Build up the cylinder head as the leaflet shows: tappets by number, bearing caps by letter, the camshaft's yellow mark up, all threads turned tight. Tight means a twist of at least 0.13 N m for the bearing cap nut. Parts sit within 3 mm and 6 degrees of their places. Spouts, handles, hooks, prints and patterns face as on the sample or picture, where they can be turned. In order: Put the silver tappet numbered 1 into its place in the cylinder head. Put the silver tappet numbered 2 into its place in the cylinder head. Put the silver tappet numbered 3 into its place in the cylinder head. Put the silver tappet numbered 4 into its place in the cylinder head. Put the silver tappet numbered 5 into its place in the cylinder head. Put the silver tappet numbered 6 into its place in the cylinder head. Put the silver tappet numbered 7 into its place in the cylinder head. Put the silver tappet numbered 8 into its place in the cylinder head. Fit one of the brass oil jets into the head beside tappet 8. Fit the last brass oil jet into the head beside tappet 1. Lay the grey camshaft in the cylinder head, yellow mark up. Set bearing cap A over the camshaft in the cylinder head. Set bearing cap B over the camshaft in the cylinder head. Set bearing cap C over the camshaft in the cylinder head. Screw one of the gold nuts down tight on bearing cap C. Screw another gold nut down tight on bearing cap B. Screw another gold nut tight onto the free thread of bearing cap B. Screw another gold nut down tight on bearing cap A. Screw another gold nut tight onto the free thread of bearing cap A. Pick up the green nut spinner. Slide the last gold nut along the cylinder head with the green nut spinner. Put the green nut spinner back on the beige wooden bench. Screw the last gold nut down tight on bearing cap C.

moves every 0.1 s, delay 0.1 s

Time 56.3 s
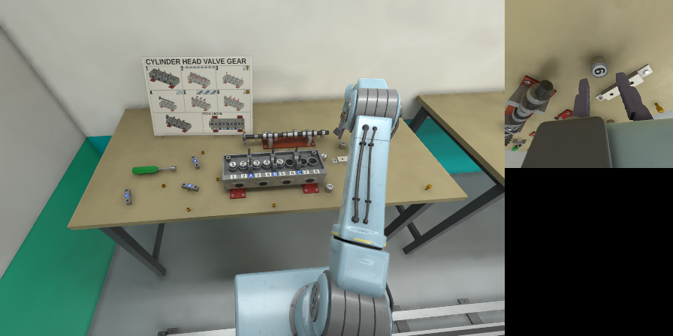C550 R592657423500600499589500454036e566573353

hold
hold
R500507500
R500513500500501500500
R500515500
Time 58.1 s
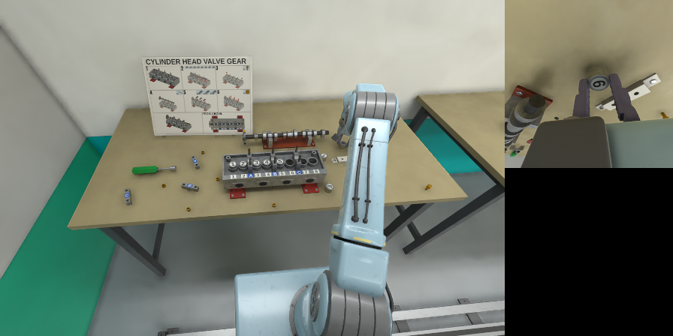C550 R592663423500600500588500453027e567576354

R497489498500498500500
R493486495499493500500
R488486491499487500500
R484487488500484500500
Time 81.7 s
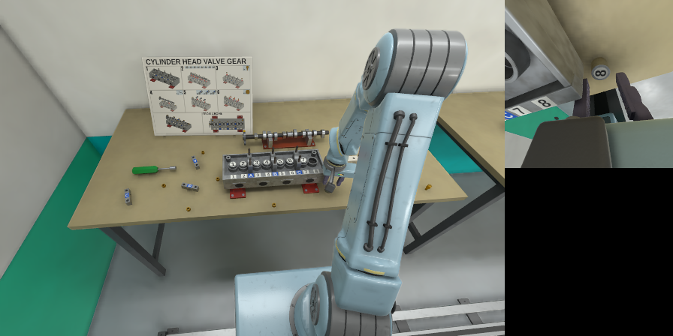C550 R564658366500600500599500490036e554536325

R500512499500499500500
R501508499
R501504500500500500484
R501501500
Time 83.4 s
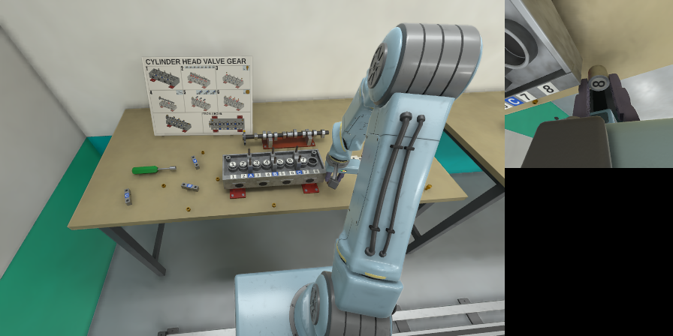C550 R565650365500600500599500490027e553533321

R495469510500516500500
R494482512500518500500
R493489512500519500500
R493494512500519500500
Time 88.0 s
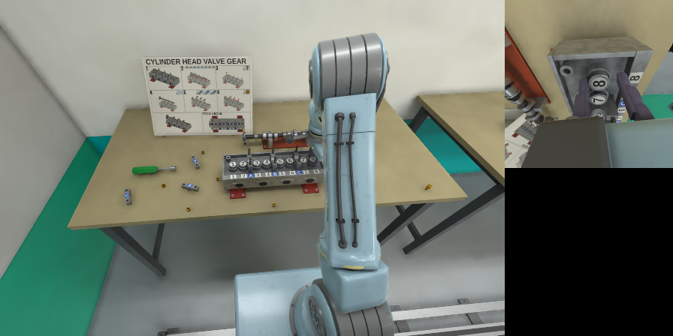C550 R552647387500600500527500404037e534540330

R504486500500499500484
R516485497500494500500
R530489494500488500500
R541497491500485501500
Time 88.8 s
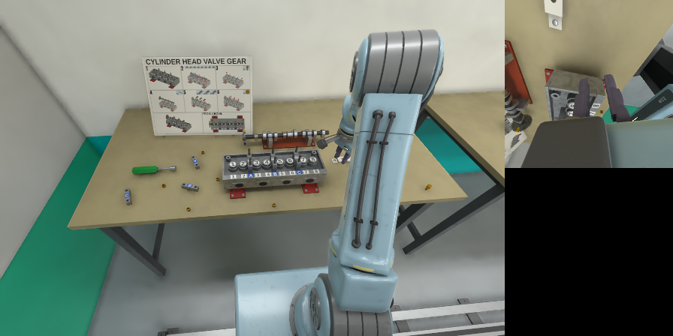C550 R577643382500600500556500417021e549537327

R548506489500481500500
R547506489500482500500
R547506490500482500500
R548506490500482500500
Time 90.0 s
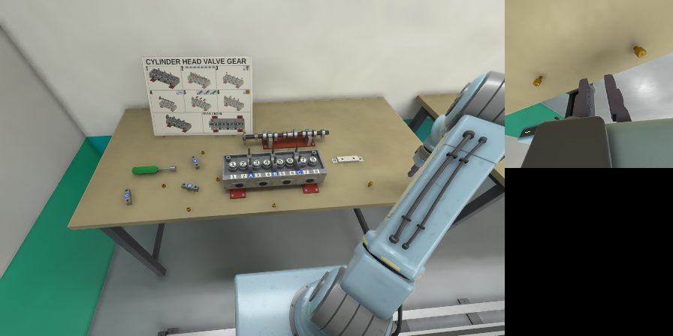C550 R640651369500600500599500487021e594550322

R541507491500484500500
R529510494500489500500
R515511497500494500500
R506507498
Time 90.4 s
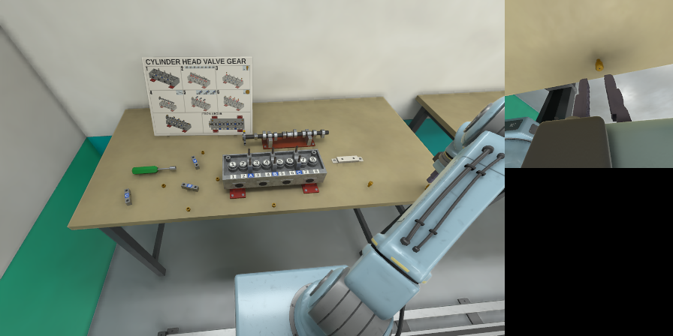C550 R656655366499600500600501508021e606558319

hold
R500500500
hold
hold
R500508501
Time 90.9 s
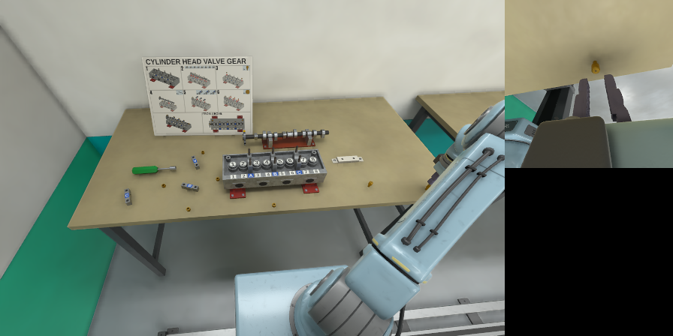C550 R657656366500600500600500509021e607560319

R501515502500499499500
R501517502
R500514501
R502509501
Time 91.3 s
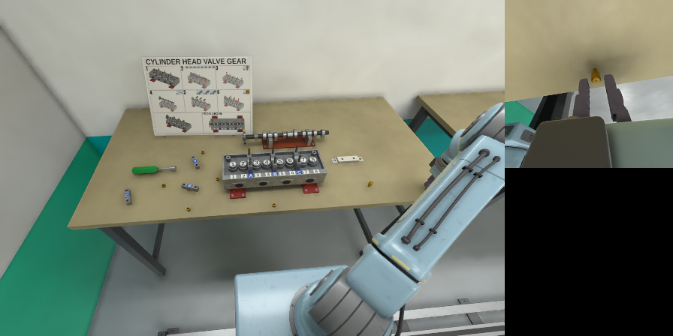C550 R657662366500600500600500510021e608563321

R503504500
hold
hold
R500500500500500500487
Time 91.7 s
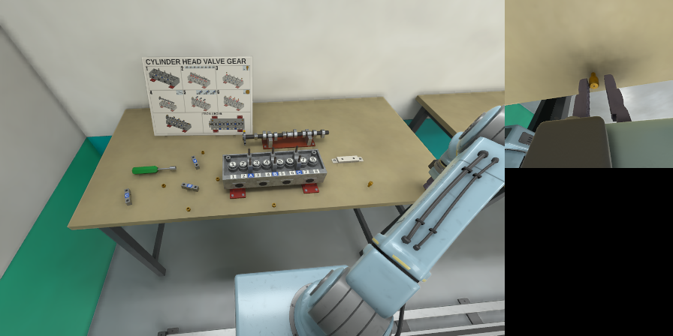C550 R658664367500600500600500510021e609564321

hold
hold
hold
hold
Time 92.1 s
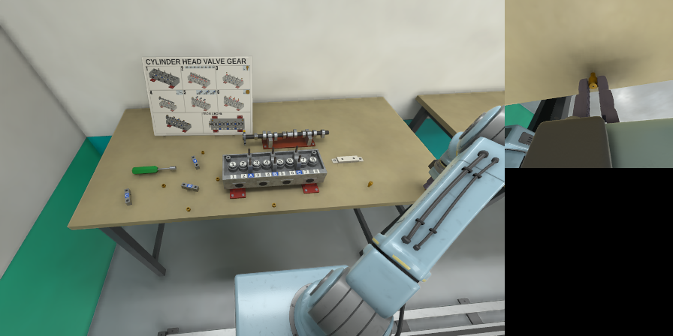C550 R658664367500600500600500510012e609564321

hold
R500500500500500500490
hold
hold
hold
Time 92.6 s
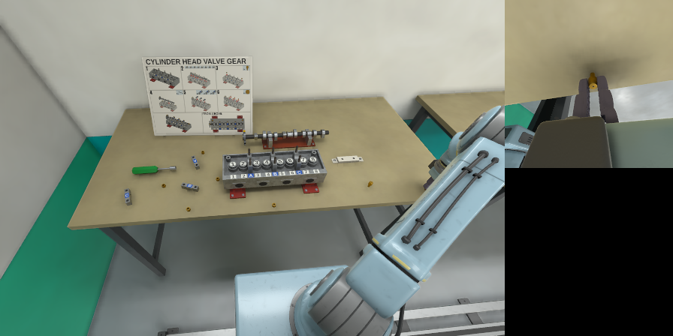C550 R658664367500600500600500510012e609564321

hold
R495493502500499500500
R488487504500497500500
R474486507500493500500
R461488511500490501500
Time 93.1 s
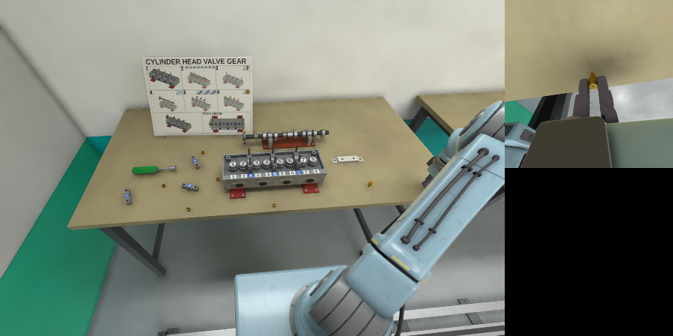C550 R654660368501600500599499513012e607562321

R454489513500489500500
R451490513500489500500
R451490513500488500500
R451489513500488500500
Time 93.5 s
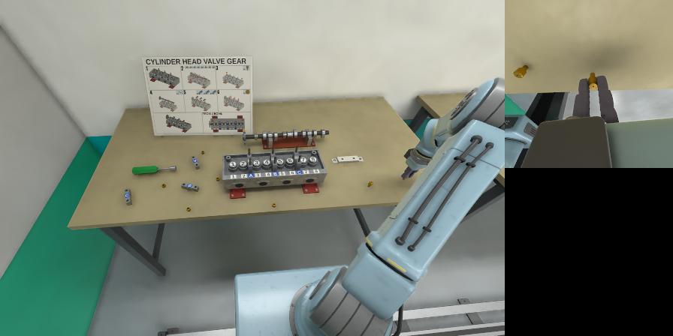C550 R634655373500600500595500530012e597553322

R451489513500488501500
R451489514500488501500
R452489514500488500500
R451489513500488500500
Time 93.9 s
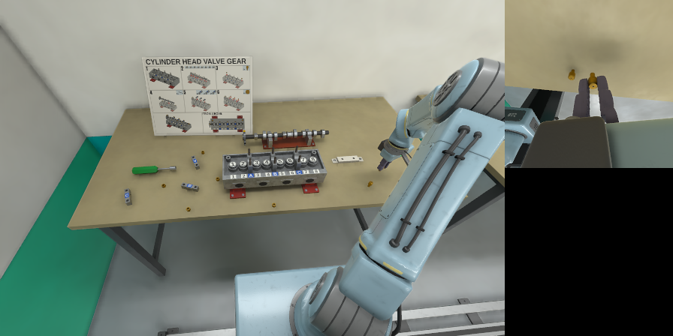C550 R612650379500600500588500547012e586546323

R451489513500489500500
R452490513500489500500
R451489514499488500500
R451489514500488500500
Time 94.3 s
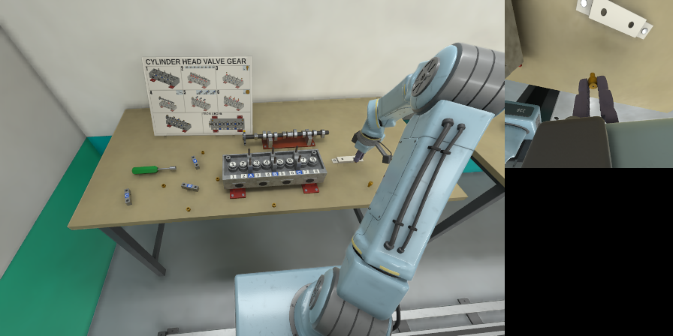C550 R590646384500600500578500562012e575541324

R451489514500488501500
R452489512500488501500
R452490513500488500500
R456491512500490500500
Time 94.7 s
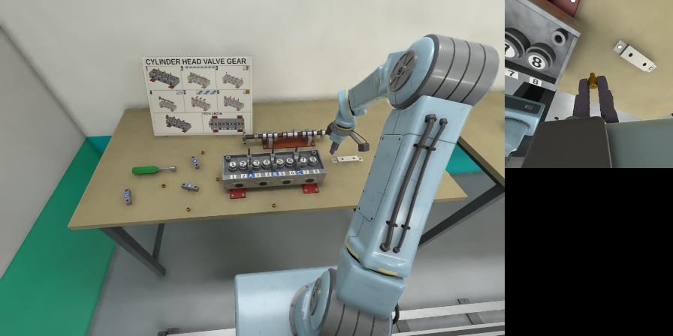C550 R568641390500600500565500576012e565539325

R468498510500492500500
R481505505500495500500
R491506502
R498503501
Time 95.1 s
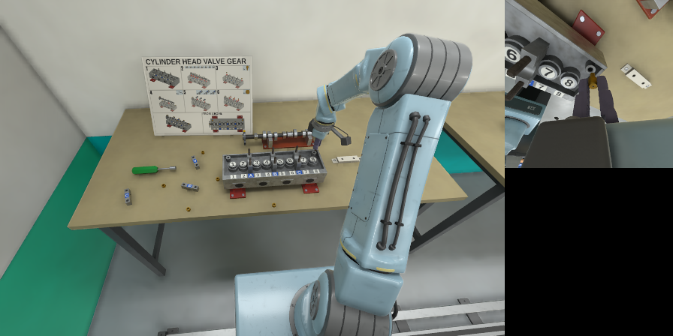C550 R556641393500600500557500582012e559539328

R501501500
hold
hold
hold
hold
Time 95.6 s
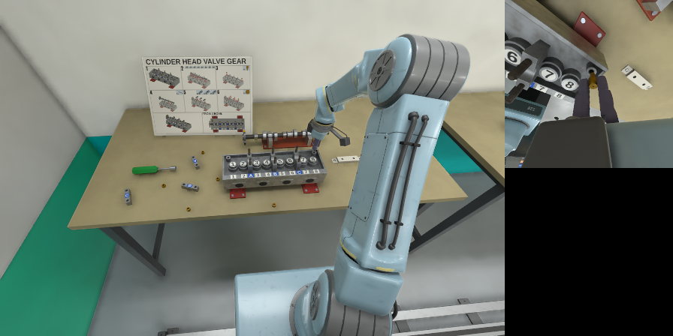C550 R556641393500600500557500582012e559540328

R500502500
R500505499
R500506499
R500505499
R500505499
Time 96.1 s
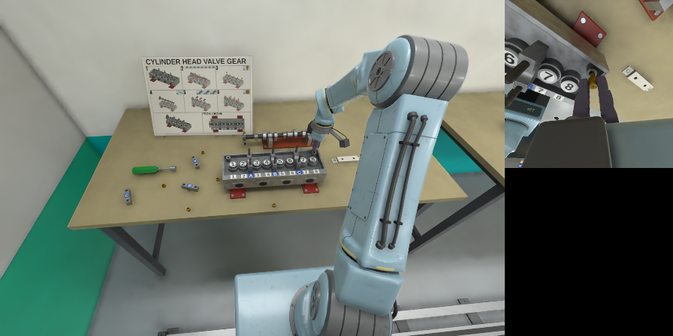C550 R556643393500600500557500582012e559540329

R500506500
R500508500
R500510500
R500501501500500500500
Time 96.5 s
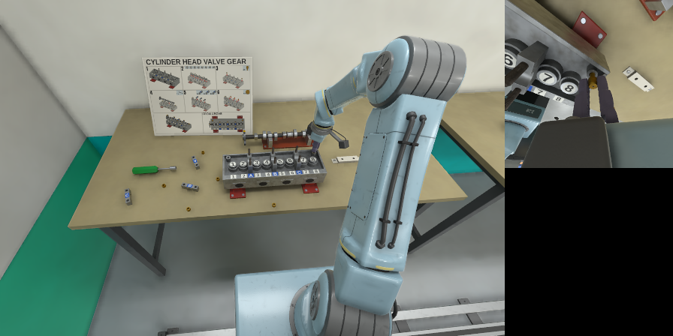C550 R555643393500600501557499582012e559540330

hold
hold
hold
hold
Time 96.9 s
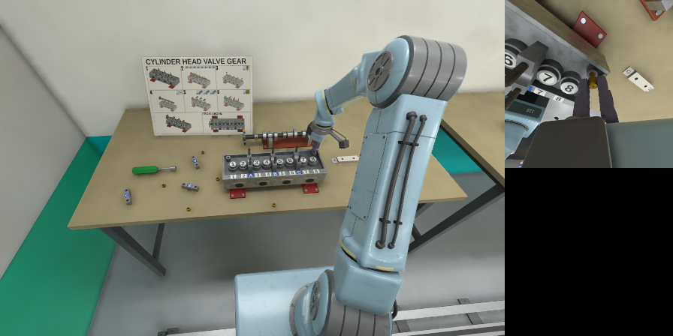C550 R555643393500600501557499582012e559540329

hold
R500501500
R500502500499500500500
R500505500
R500507500
R500509500
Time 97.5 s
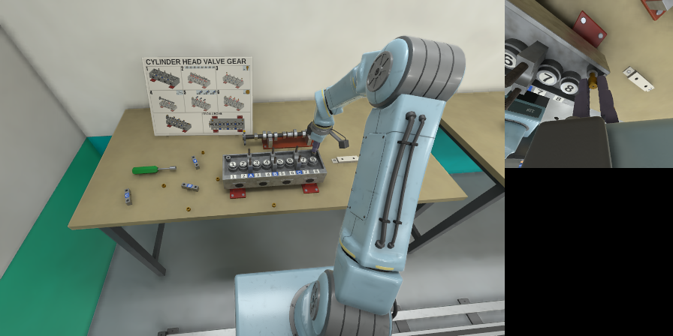C550 R555643393500600500557500582012e559540330

R500511500
R500513500
R500515500499500501500
R500500501500500500500
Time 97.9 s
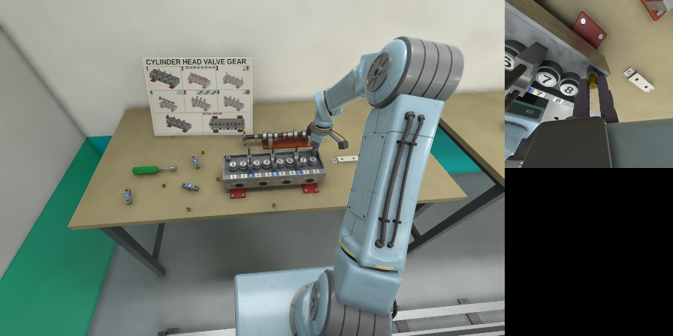C550 R555644393500600501557499582012e559541331

R500500500499500500500
hold
hold
hold
hold
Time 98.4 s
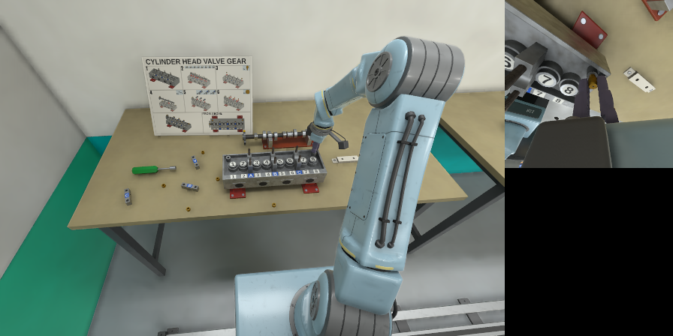C550 R555644393500600500557500582012e559541330

R500500500500500500510
R500500500500500501507
hold
R501500500
R501499500
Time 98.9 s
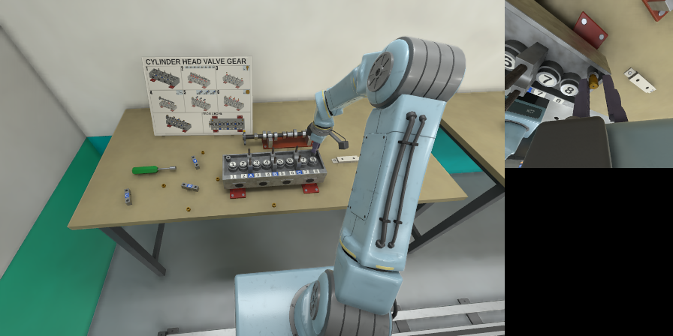C550 R555644393499600500557501582019e559541330

R501494500
R501488501
R503491504
R506499508
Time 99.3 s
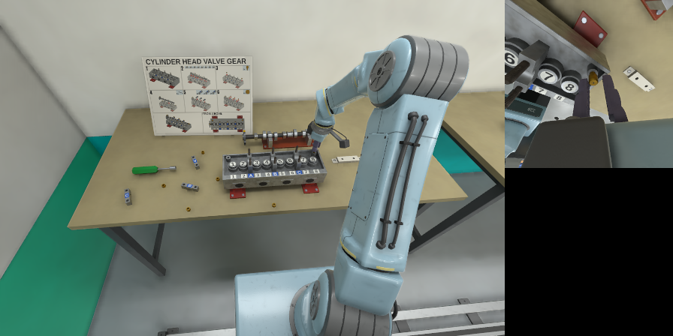C550 R556642393499600500557501582019e559540329

R504506506
R501508502
R500511500
R500514500
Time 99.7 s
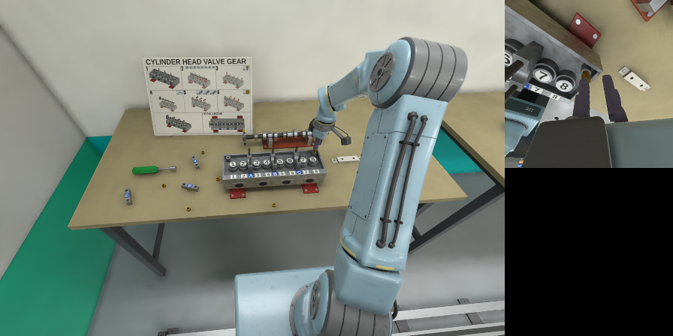C550 R557642395499600500557500582019e560541330

R500518500
R500522501
R500524501
R500526501
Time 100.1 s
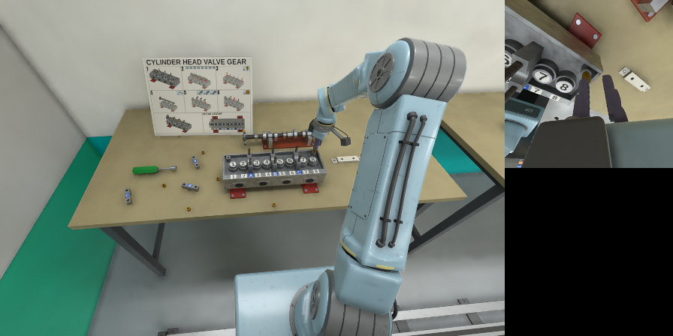C550 R557642396499600500557500582019e560541331

R501525501
hold
R501523501
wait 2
R501512501
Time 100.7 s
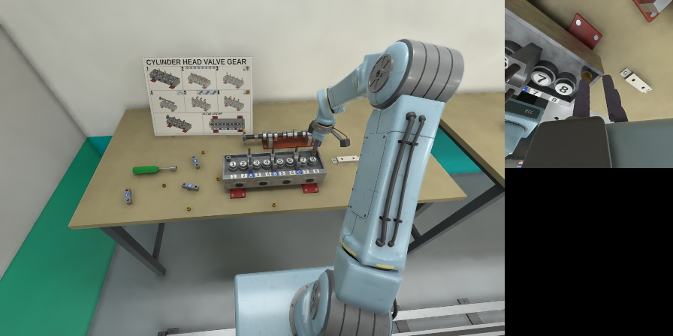C550 R557644396499600500557501582019e561542332

R504503499500499499503
R518502491500495499500
R533503482500492499500
R543506476500490500500
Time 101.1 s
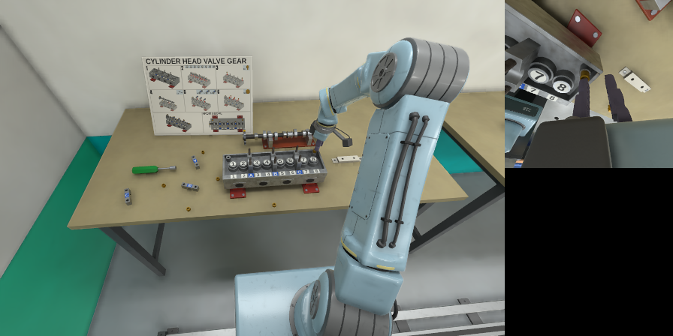C550 R560643393499600500555501584022e562541329

R543508475501489500500
R544509474500489500500
R545510474500489500500
R544510474500488500500
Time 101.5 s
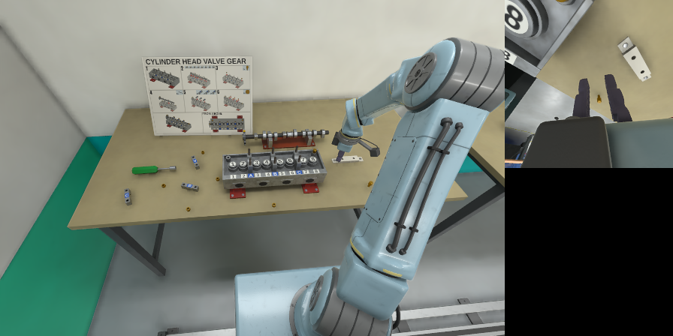C550 R579647383500600500541501591022e573540323

R544510474500488500500
R543509475500489500500
R540510477500490500500
R528512484500493500500
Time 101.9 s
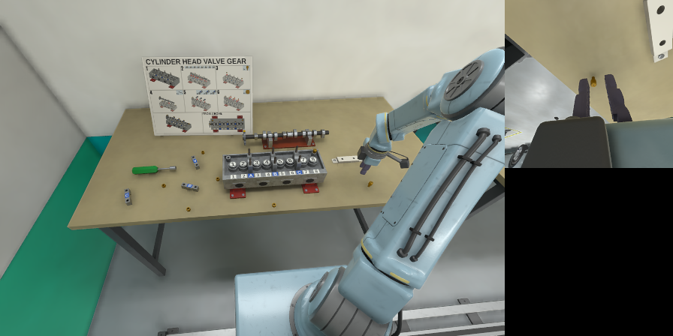C550 R599651372499600500524500597022e585541317

R516513491500496500500
R507509496
hold
R500501500
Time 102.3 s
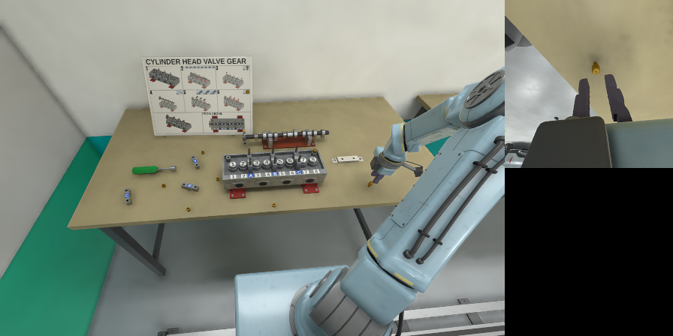C550 R607655367499600500516500599022e591543315

hold
hold
hold
R499508501
R499516501
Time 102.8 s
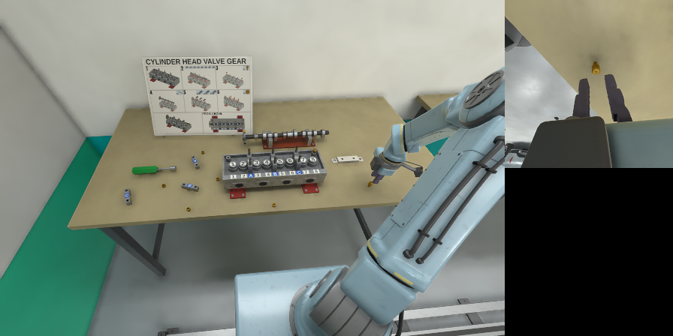C550 R607656367500600500517500599022e592543315

R500518501
R500514501
R501509502
R501504503
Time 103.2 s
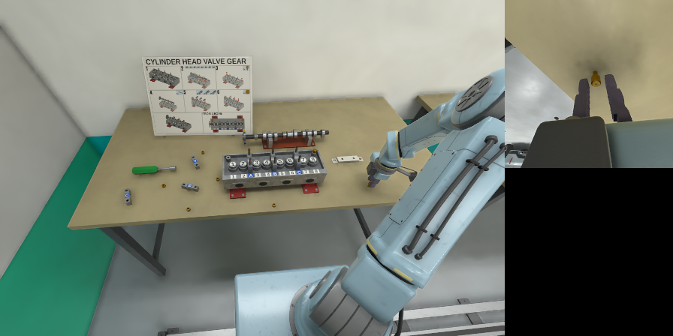C550 R607663367499600500517500599022e593547319

hold
hold
R500500500500500500486
hold
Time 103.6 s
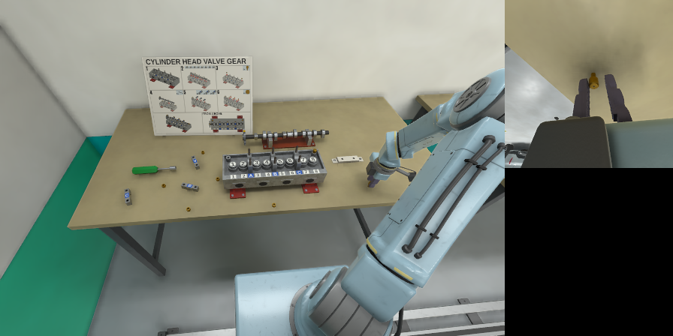C550 R607663368499600500517500599022e594548320

hold
hold
hold
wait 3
R500489500
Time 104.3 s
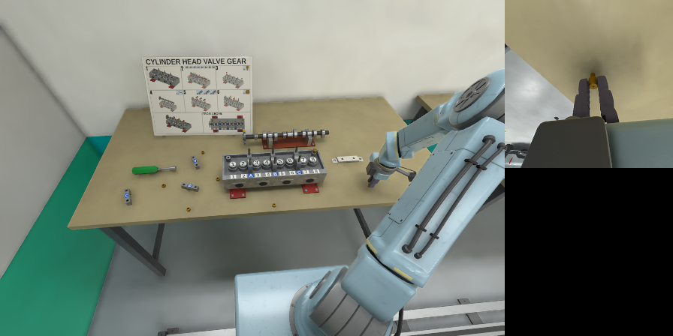C550 R607663368499600500517500599012e594548320

R500475500
R500460500
R500451500
R498447500
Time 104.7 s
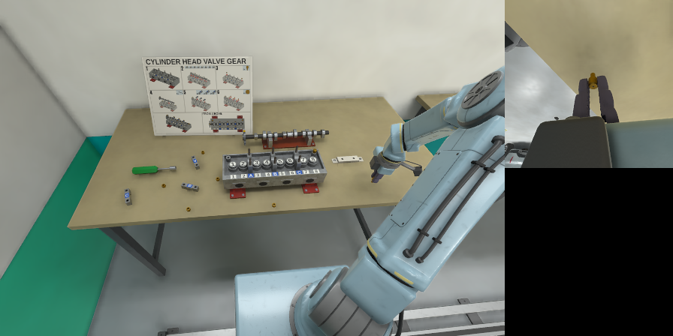C550 R607653368500600500517500599012e591542314

R495448501
R484454503
R471463504
R458476506
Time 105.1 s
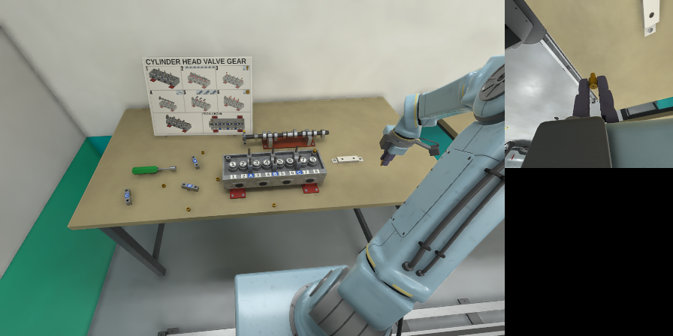C550 R604631369499600500517500599012e582532305

R451490507
R447498508
R447500508
R447500508
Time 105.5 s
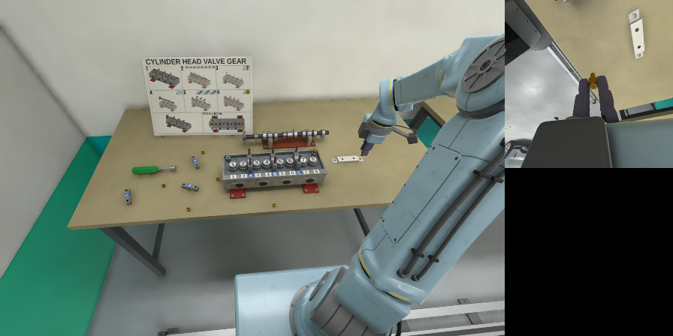C550 R584624371500600500517500599012e572528304

R447500508
R447500508
R447500508
R447500507
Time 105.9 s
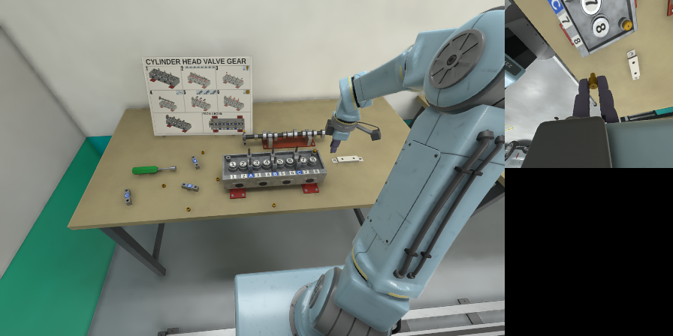C550 R560624374500600500517500599012e563527307

R448500507
R448500508
R447500508
R447500508
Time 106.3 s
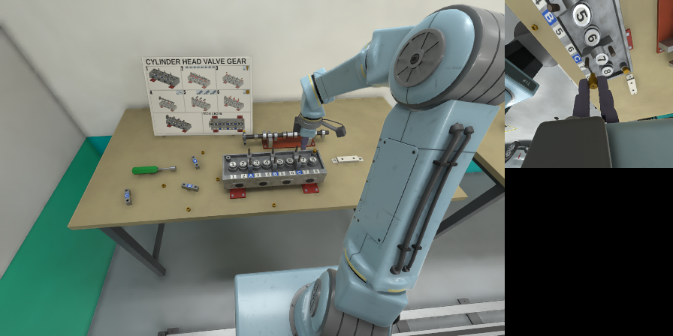C550 R536624377500600500517500599012e554528312

R447500508
R447500508
R447500508
R447500508
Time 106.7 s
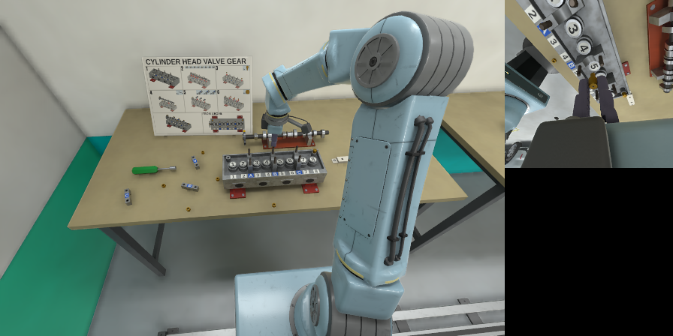C550 R513624380499600500517501599012e545531318

R447501507
R448502507
R449506508
R459521506
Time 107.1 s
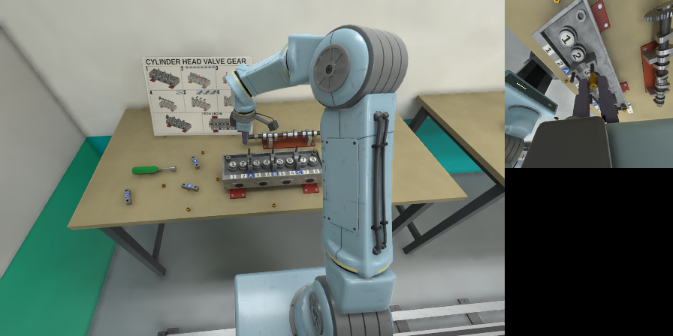C550 R489624383499600500517501599012e533536325

R471534504
R486535503
R496529501e496513514
R500517500e500507508
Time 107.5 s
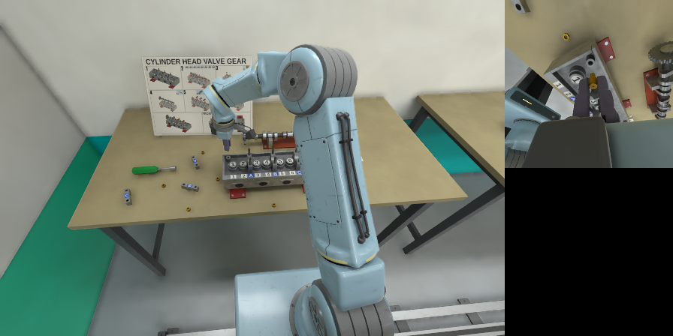C550 R476636385500600499517501599012e524545333

R500506500e500503503
hold
hold
hold
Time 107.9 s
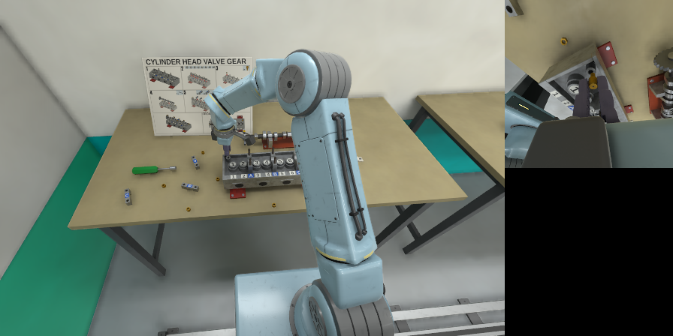C550 R475641385499600500517501599012e524547335

R500501499
R500503499
R500505498
R499505498
R499505499
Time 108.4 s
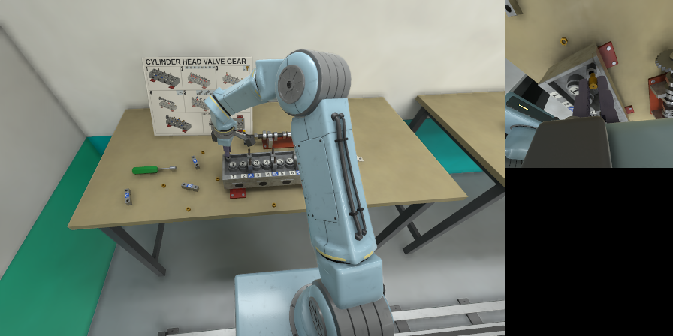C550 R476642385499600499517501599012e524547336

R500505500
R500506500
R500509500
R500511500
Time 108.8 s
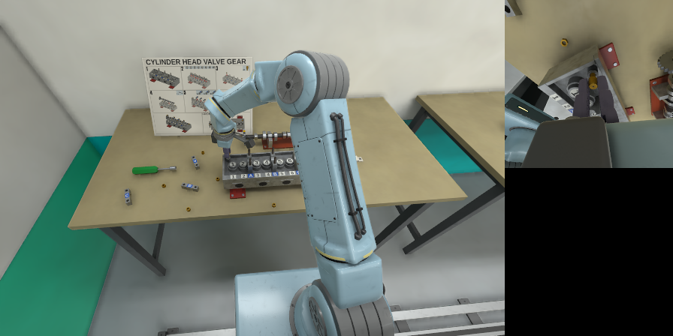C550 R475644385499600500517500599012e523547336

R500512500
R500501501500500500500
R500500500
hold
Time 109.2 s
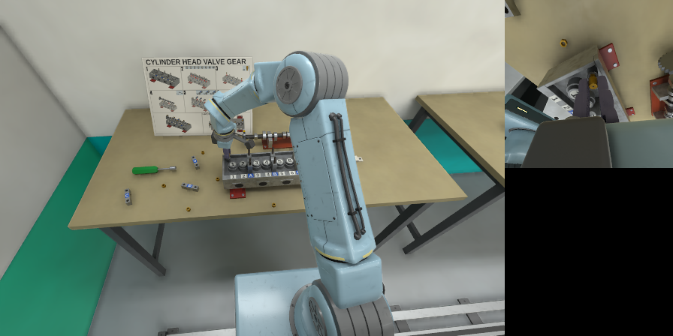C550 R475644384499600500517500599012e523547336

hold
hold
hold
R500500500499500499510
R500499500499500499506
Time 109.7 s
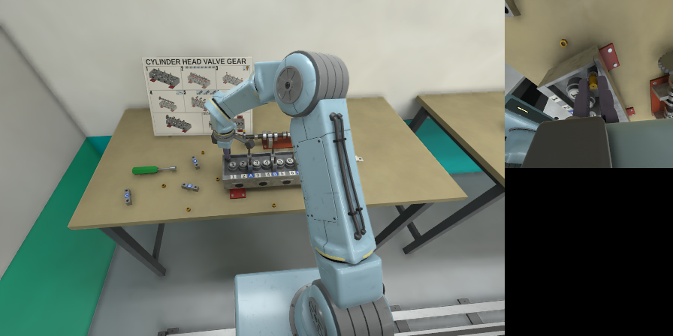C550 R475644384499600500517500599012e523547336

R500493500
R501488501
R502492505
R502501509
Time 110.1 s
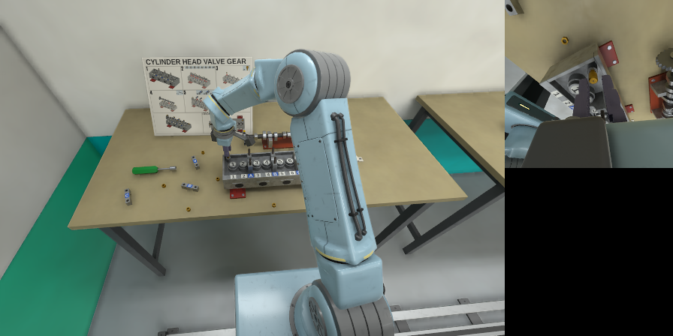C550 R476641385500600500517500599018e523547335

R501507507
R500508502
R500512501
R500516501
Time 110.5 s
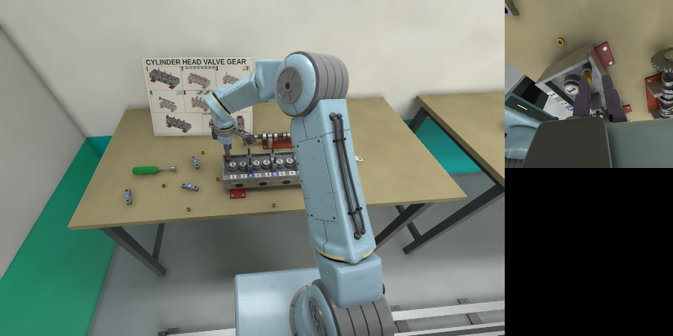C550 R476642387500600500517500599018e523548337

R500519501
R500522501
R500525501
R500526501
